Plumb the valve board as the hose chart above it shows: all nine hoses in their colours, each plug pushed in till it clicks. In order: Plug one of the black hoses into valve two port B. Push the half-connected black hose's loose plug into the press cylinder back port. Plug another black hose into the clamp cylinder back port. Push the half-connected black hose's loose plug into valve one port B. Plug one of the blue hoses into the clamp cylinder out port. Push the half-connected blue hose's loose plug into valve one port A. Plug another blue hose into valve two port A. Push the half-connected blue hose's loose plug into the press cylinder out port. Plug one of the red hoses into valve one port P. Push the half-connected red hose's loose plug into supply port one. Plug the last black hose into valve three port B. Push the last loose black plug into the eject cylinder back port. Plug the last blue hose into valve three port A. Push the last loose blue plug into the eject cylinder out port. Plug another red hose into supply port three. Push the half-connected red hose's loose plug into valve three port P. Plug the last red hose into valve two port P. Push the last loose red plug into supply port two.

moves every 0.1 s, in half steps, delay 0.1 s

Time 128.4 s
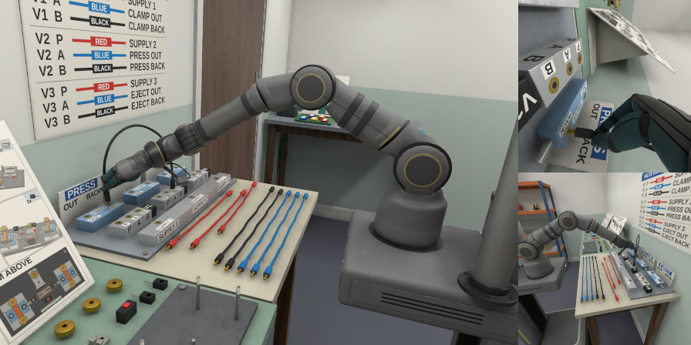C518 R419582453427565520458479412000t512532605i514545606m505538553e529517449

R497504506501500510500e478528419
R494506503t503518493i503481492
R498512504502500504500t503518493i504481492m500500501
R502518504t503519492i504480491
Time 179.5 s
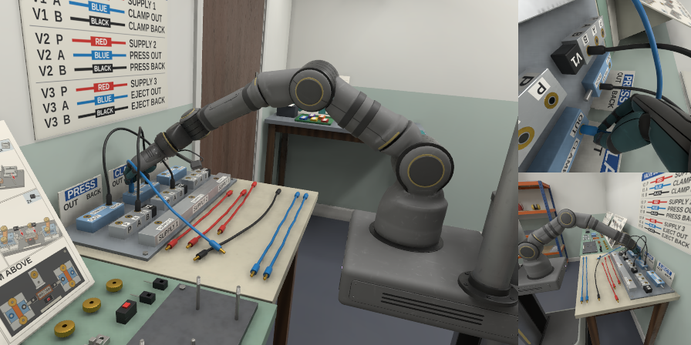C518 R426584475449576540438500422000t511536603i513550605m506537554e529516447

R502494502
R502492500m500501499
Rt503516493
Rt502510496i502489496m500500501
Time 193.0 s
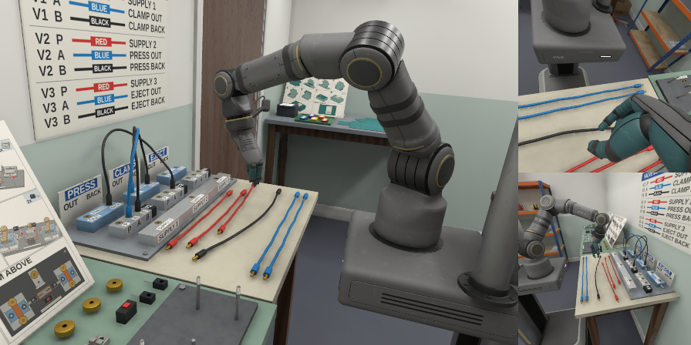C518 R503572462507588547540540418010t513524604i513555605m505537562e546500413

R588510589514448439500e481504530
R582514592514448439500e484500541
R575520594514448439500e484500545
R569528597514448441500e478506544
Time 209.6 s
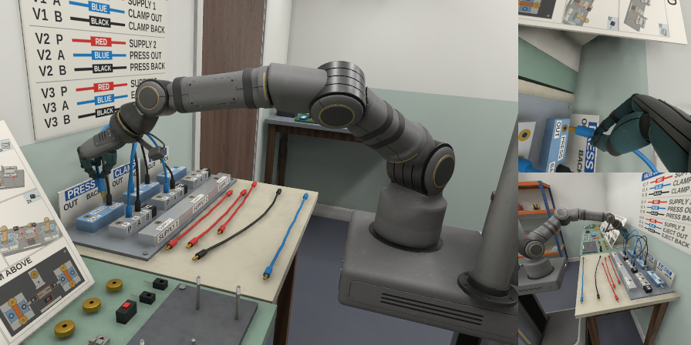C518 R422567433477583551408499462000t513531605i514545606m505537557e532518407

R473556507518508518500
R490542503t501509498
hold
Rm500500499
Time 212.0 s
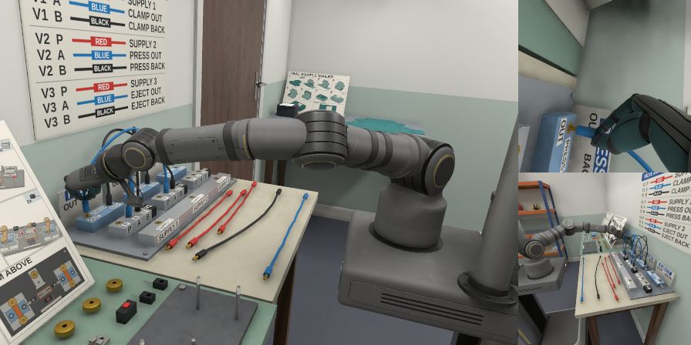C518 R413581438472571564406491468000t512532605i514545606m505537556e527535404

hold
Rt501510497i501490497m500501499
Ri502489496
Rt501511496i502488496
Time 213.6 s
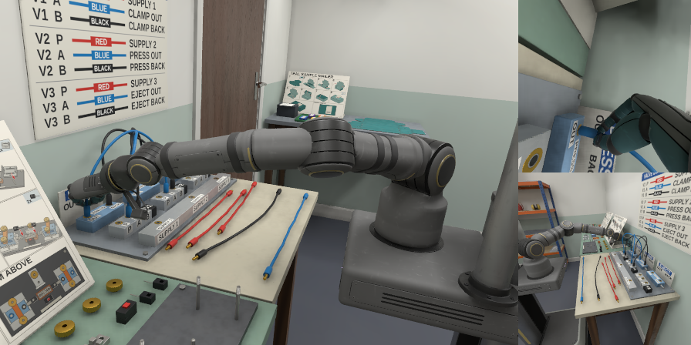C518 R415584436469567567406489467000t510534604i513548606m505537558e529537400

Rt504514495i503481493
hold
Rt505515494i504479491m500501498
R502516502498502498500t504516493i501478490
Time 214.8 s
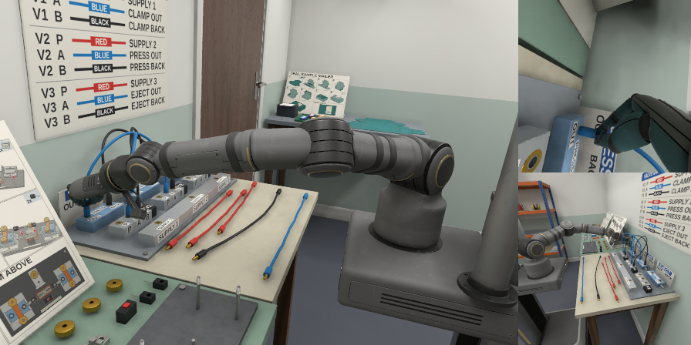C518 R415584436469568567406489468000t510536604i513547606m505538553e529536400

R523460492496500500500t503489501i499507499
R544428484490502501500t502488501i499509499
R570402481472506499500t500490501i499508499m500500502e560388482
R590398487454510498500t500496500i500505499m500500502
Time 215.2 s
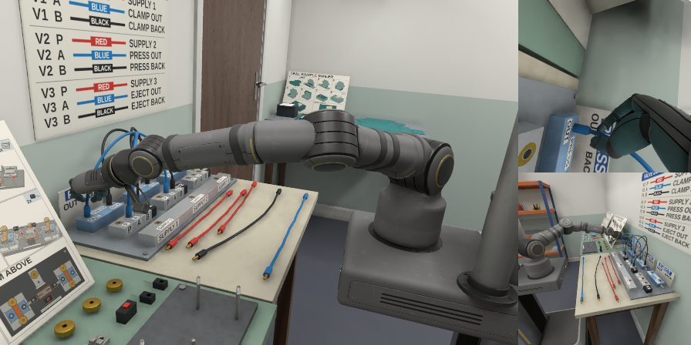C518 R417579435469569566406488468004t513527604i513553606m505537559e531531399

R597414495438514496500i500501500
R598436503430516497500m500500502
R594456509426518497500
R589470515424518497500i500499500m500500502
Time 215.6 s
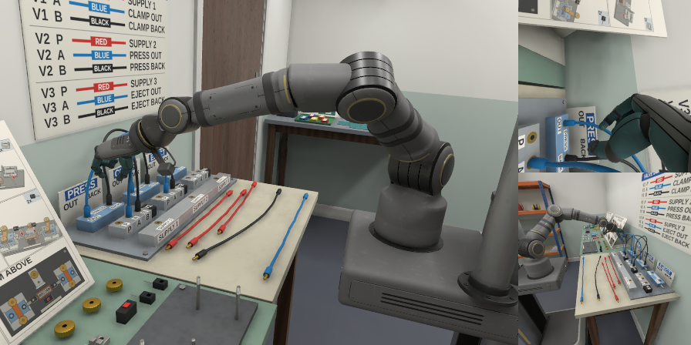C518 R432565433473585546404481479010t513524604i513556605m506537561e543509401

R585480518422518496500
R582488522422516496500e557430596
R582492522422516496500
R582496522422516496500
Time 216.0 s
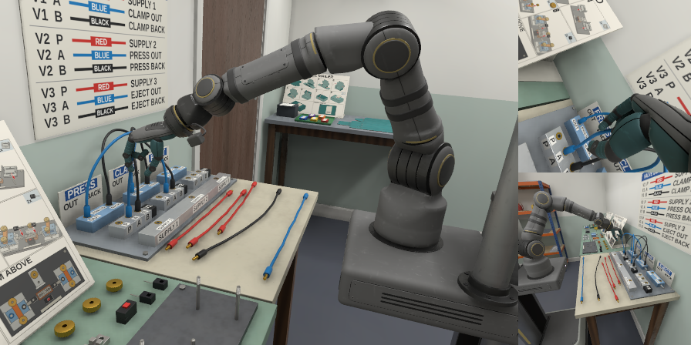C518 R446562434477597509403477498010t513523604i513556605m506536563e553494415

R582504524422518496500
R582514524422518496500
R582526526424518497500
R580540526424516497500
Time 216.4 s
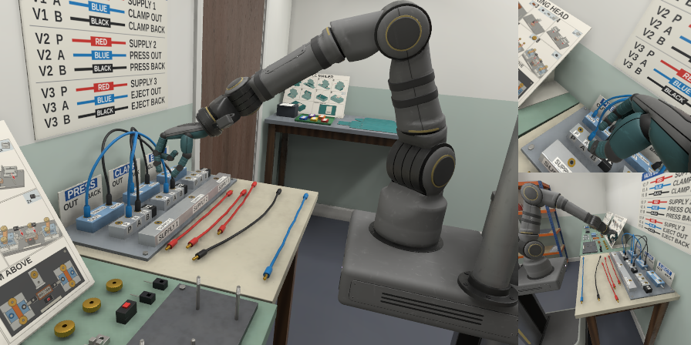C518 R459563436477593470403481516010t513523604i513556605m506536563e561488427

R578568522426516499500
R571596517432516499500
R553620509450512499500e402550495
R532628503468508499500e387568489
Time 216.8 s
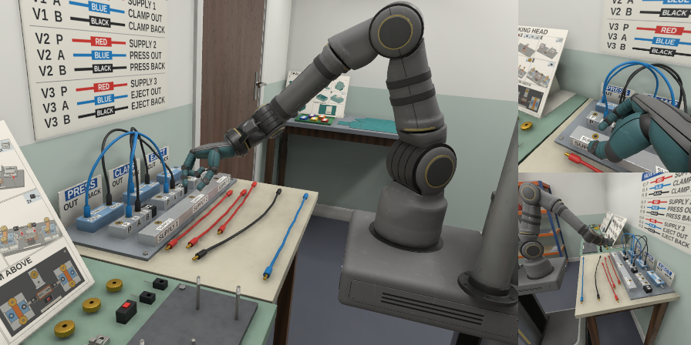C518 R472572438474574437405492530010t513523604i513556605m506536563e559489431

R515618495
R505594494
R502560496
hold
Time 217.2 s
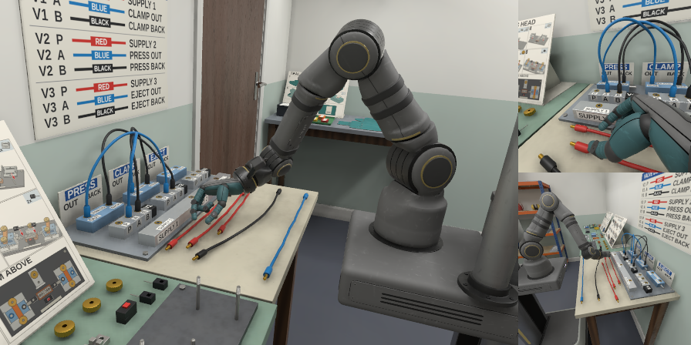C518 R476590437472564429406497534010t513523604i513556605m506536563e542499429

hold
hold
hold
hold
hold
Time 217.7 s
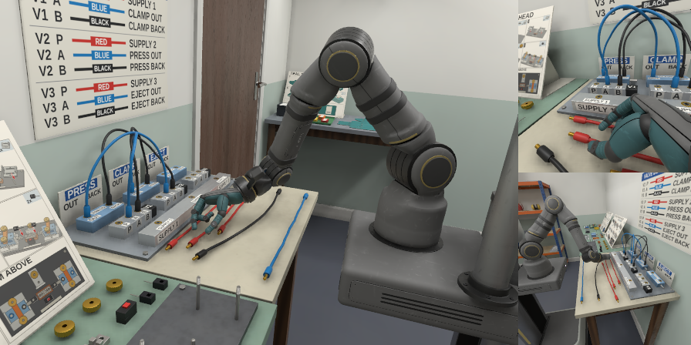C518 R476594437472564429406497534010t513523604i513556605m506536563e539501429

R498500500
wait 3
R498508496500504500500
R497516490500506500500
R496522483
R494522481t500503500i500498500
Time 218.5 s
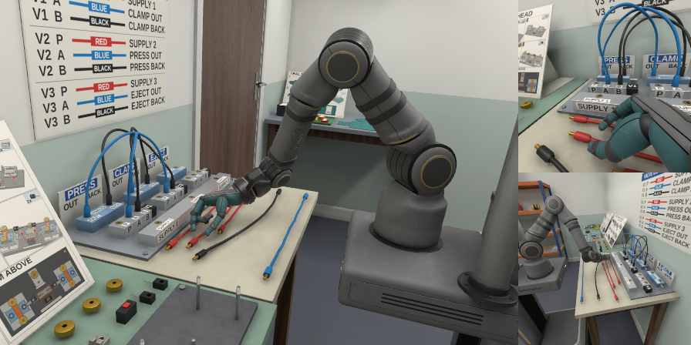C518 R475595436471564429407497535010t513523604i513556605m506536563e539502429

R494518483t500505500i500496500
R493514487i500496500
Rt499504500i500496500
R496508496t498504500i500496500
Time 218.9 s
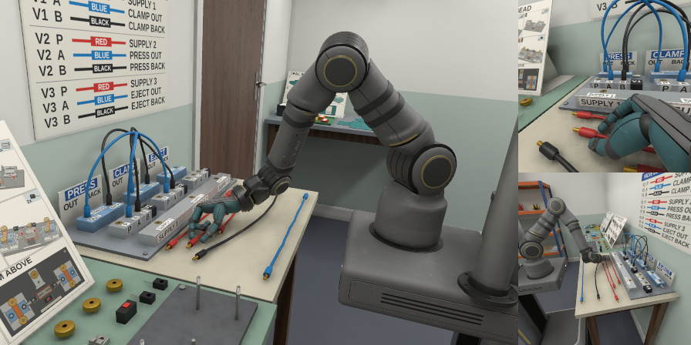C518 R474598433470564429407497536004t514527604i513553605m506536563e537504427

R498508498t498504500i500496500
Rt498505500i501495500
Rt498501500i501495500
R500506498t498507498i501494498m500500499
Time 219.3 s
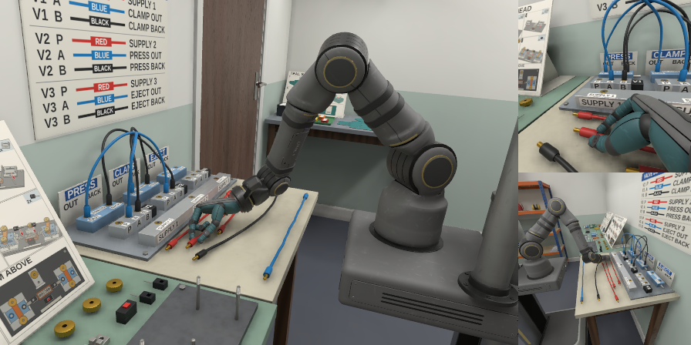C518 R474598433470564429407496537001t515530605i513550606m506537563e537504427

R500500498t499514494i502487494m500500497
R500492496502500500500t499522491i503479491
R497476488514494501500m500500497
R496460478530486505500t499517493i502483493m500500497
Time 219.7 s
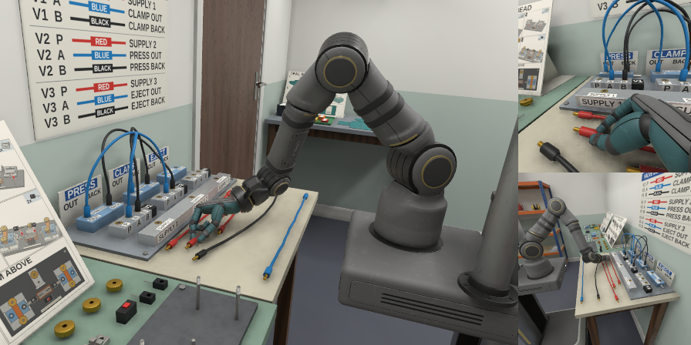C518 R474598433470564430407497536000t515532604i514548605m506537560e537504427

R493448465548478507500t499512496i501489496
R492446455560472506500t497508497i497493497m500500497
R491448451566468506500t500504499
R489454447568468507500t502504499i498496498m500500498
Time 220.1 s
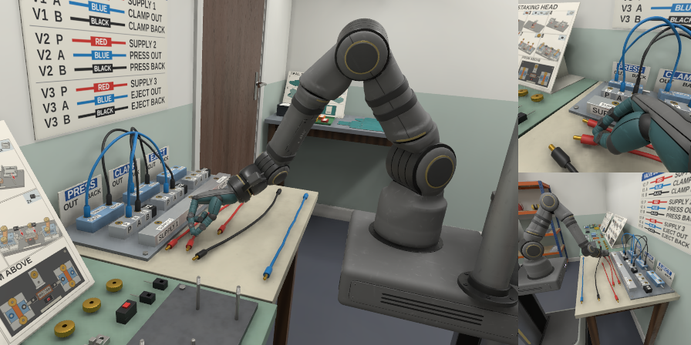C518 R473592428474578442404487525000t511537603i517542604m506537557e546497424

R489460447569468509500t502498501i499502501m500500506
R489466445569466509500t502501501i500499501
R489468445570466507500
R489470445570466507500t502503499i500497499
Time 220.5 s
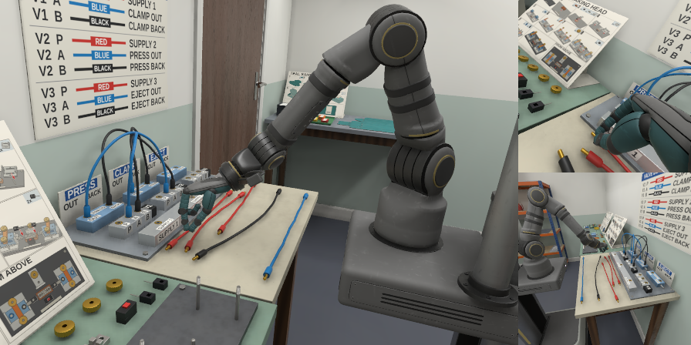C518 R471586420479593471402478501000t511535604i514545605m506536560e557491421

R489472449564470506500t502506498i501495498m500500498
R493480465544478504500t502505499
Rm500500497
R498496496510496503500m500500497
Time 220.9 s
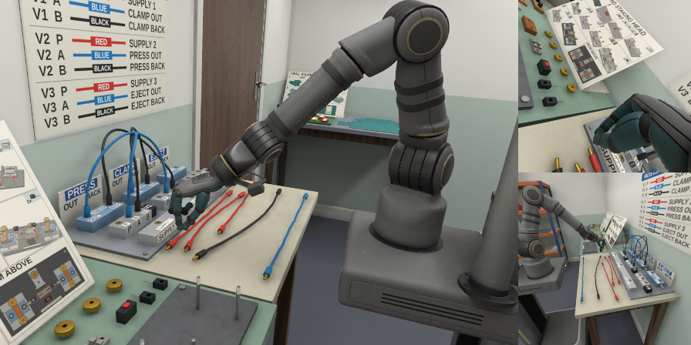C518 R470582413478598502405479476000t511535604i514544605m506537560e563489417

hold
hold
Rt502504498
Ri501497499
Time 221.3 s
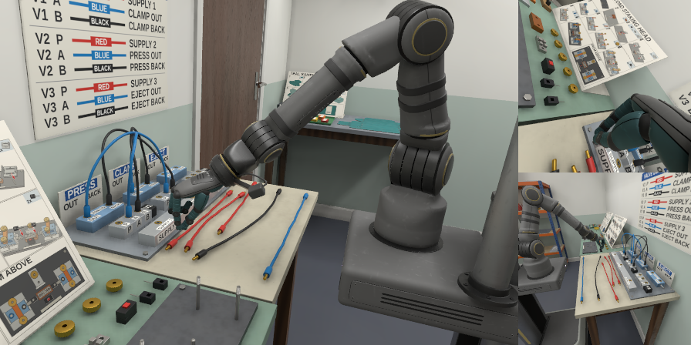C518 R470581412477597506406479474000t511535605i514544605m506537558e563489416

hold
R501500506492502497500t501502499i500498499
R503498514478506494500t501496500i499503500m500500502
R505498529461510490500t501490500i499510500m500500504
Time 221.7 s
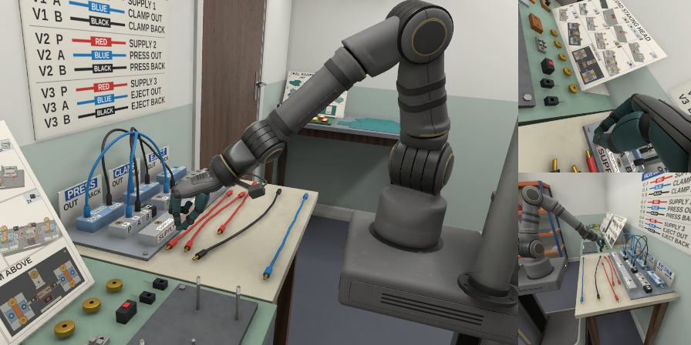C518 R470581413478597504405479475000t511535604i515544605m506537558e563489416

R506498545445514487500t501488500i499512500m500500505
R509500557433518484500i499509500
R510502567426520481500
R511506575424520479500
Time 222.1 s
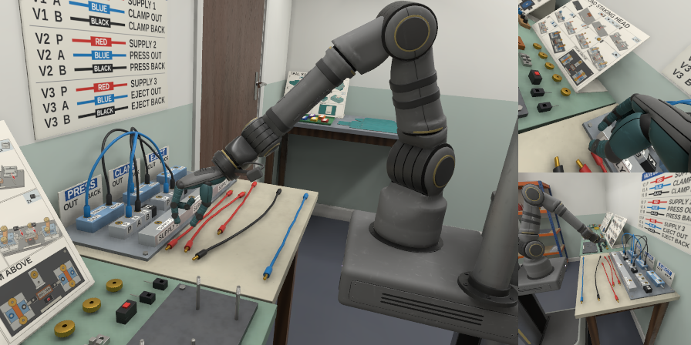C518 R471581418483596477403480489009t512524604i513555605m506537563e561489424

R508512581424520479500
R506526581426518481500
R503550573429518483500
R501564554443514486500
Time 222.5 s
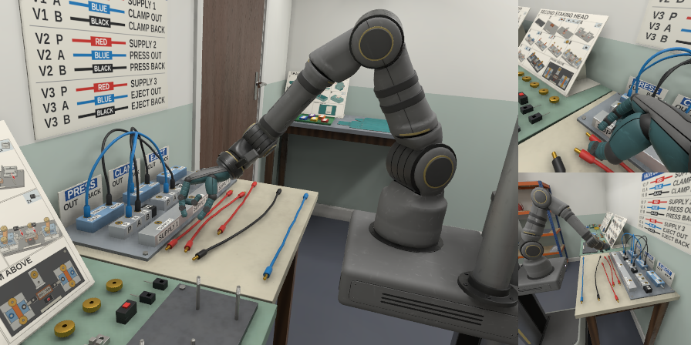C518 R472583430488580441401490506011t513523604i513556605m506537563e551493428

R499568530465510493500t500501500
R499556512482504496500e449546507
hold
R500516500
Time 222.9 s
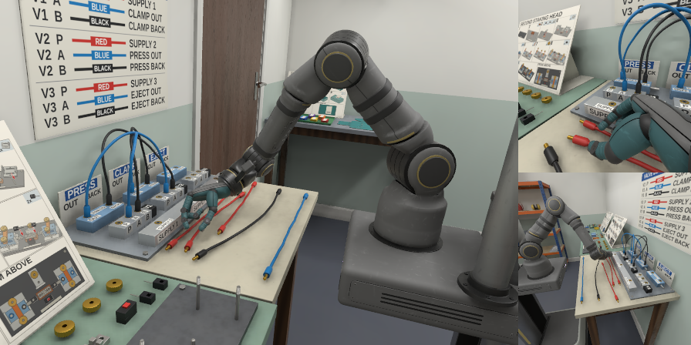C518 R472593434489567427401497512010t513523604i513556605m506537563e538502433

hold
hold
hold
R497510494498498500500
R495518485496498500500
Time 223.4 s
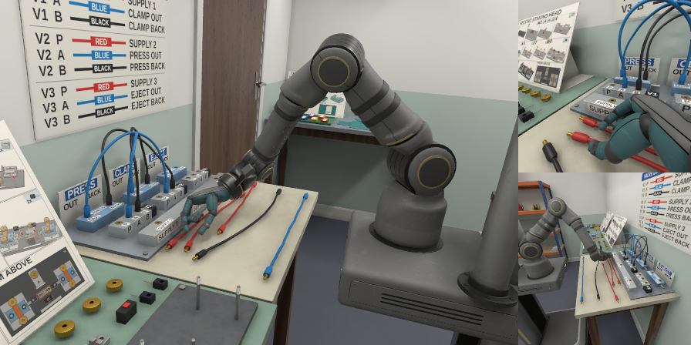C518 R472594434489567426401496512010t513524604i513556605m506537563e536504433

R496524482496498500500
R496524480t500501500i499498500
R498518484t500503500i500496500
R497514486
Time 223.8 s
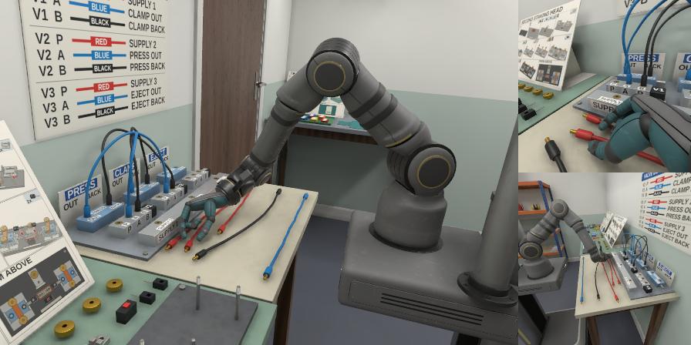C518 R471597431489565425401497511010t513524604i513555605m506537563e534506432

R499508492t500503500i501496500
Ri500495500
R500508496t498502501
R500508498t498502501i500495500
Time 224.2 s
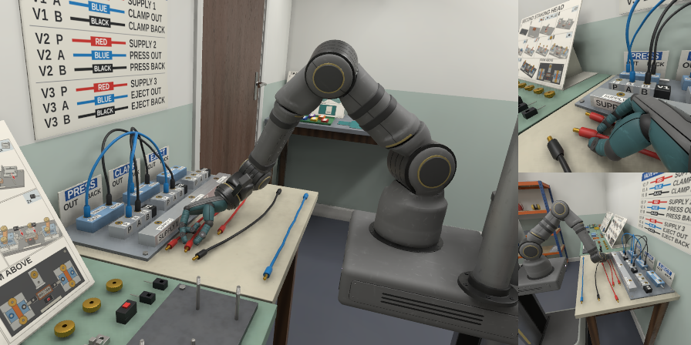C518 R471598430489565425401497511004t515527604i513551605m506537563e534507432

Rt498503500i500494500
R502506498t498505500i501493500
R502502498t498506500i501493499
R502494496502498500500t498504499i501492498m500500499
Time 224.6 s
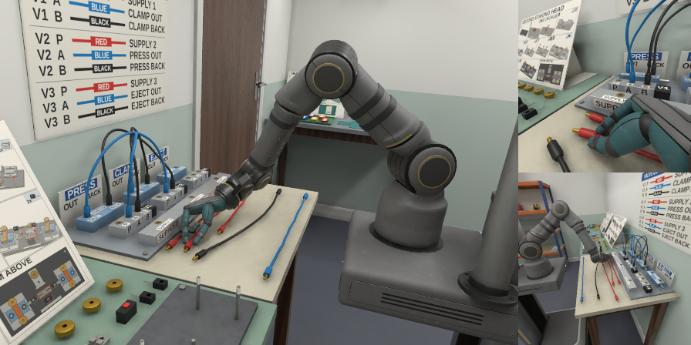C518 R471598430489565425401496511001t515528605i513548607m506537563e534507432

R499478486514494503500t499513495i503484494m500500498
R498462476529488507500t499514495i503483494m500500497
R495448465545482512500t499510497i500489496
R496444459557478514500m500500497
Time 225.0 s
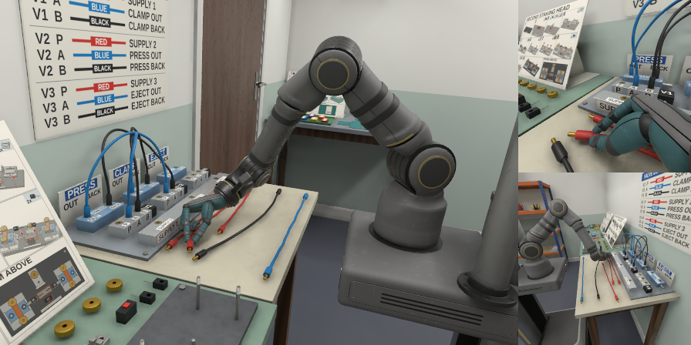C518 R471596428490569429400494508000t514530605i520543606m506537561e537504430

R494448453565476516500t501507498i497495498m500500497
R495454451567476516500t503509498i500493497
R495460451567476516500t504511497i501492497m500500497
R495464451567476516500t504507498i500498499
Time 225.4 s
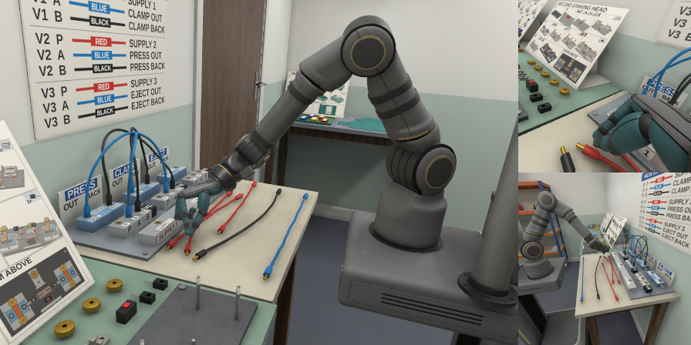C518 R470588422491589454401486492000t509533604i516538604m506537558e548495424

R495466449567474516500t504505499i499499500m500500501
R495468449569474517500t504505499
R495468451569474519500t504503500i499501500m500500503
R492470453567476518500t504505499i500497499
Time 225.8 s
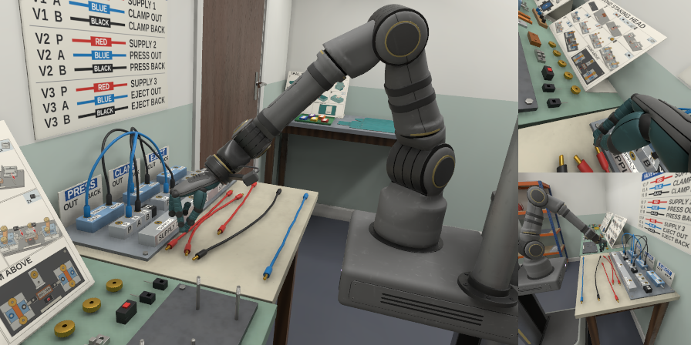C518 R469583415487598488405484473000t509534604i515540605m506537557e558490421

R488472461565476516500t503504499m499500500e525498470
R481474468561478514500i501497499m500500499e520510438
R457470490561478516500m500500499
R430462515561478518500t503502499i501499500
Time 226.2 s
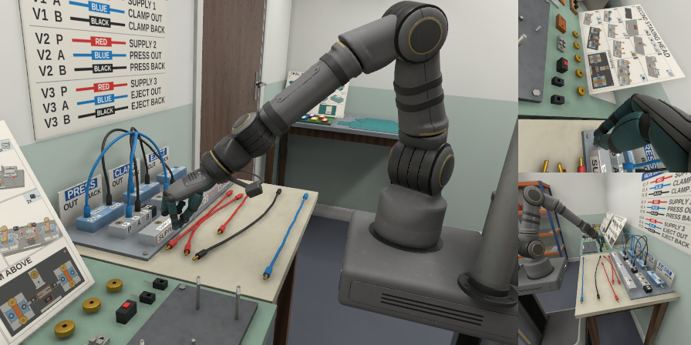C518 R467579409478595522411489455000t510534604i514541605m505537558e562490417

R403464547557480516500t503501499i500502500m500500502
R387474571549482513500
R383492587537486510500t502504499i500499499
R387508592525490506500t502504499e407544531
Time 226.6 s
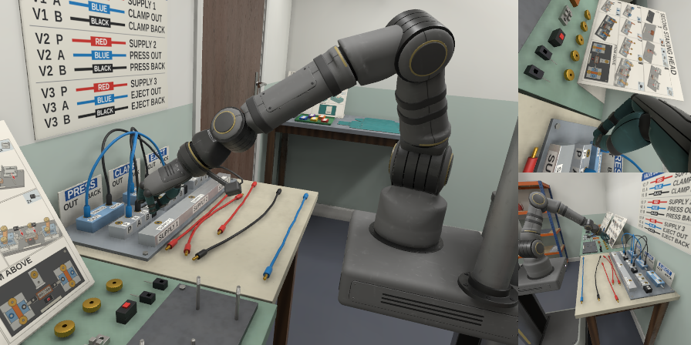C518 R454574415467582547418499443000t510533604i515541605m505537559e558496404

R408516582516494506500e418540536
R432518564510496503500t502503499i500501500e437532532
R458512540i500502500e459520526
R478506522e478510518
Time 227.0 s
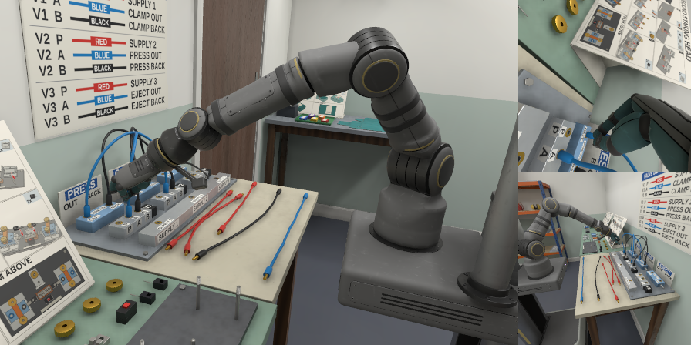C518 R438575428462575555420504440000t510533604i515539604m505537560e545503408

Re491502509
hold
Rm500500499
hold
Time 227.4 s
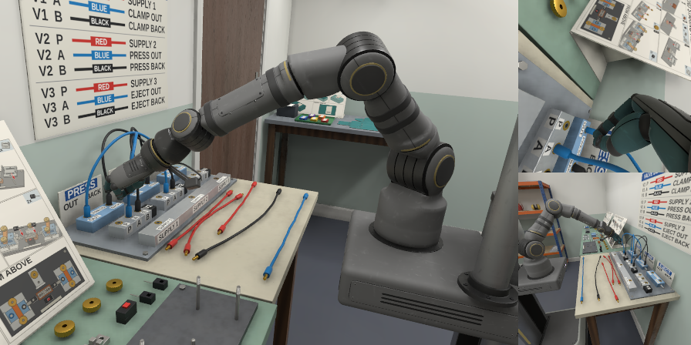C518 R435576430462574555420504440000t510533604i515539604m505537560e542504410

hold
Ri500502500
hold
hold
